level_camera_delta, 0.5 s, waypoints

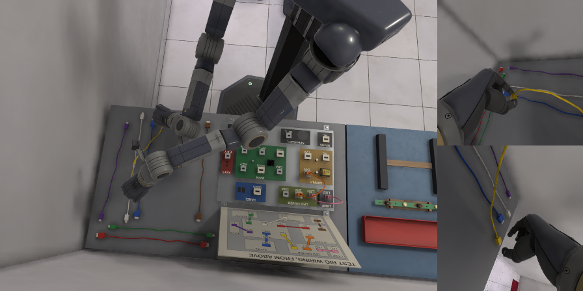R -201 1160 412, 5 84 54, -100 0 9, 16, tips 14 25 125, 16 69 126, 6 43 74, -10 40 66, -22 39 60. L -281 1085 120, -5 100 7, 82 0 57, 4, tips 15 -32 124, 16 -57 126, 6 -44 65, -10 -42 58, -21 -41 53. Base. Camera 1206, 1 97 24, 100 -1 0

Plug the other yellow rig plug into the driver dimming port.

R500503500499500500501t500500500i500500500m500500499r500499499l500500500 L500500499500500500496t501493498i501507498m500500500r500500500l501501500 B500500500
